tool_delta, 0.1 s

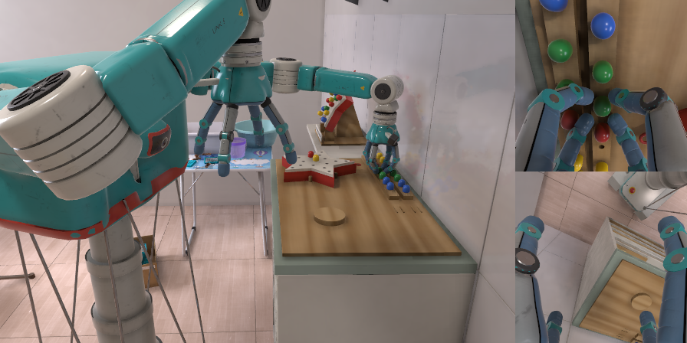R -24 189 579, 0 100 0, 33 0 94, 126, tips 0 -73 123, 72 0 123, 0 72 123, -72 0 123. L 327 397 1057, 0 100 0, -72 0 -70, 25, tips 0 19 123, 19 0 123, 0 -19 123, -19 0 122. Base. Camera 436, -1 36 93, 100 2 0

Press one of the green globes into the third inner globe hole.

R500500500 L500500500500500500498t500499500i499500500m500502500r501500500 B500500500
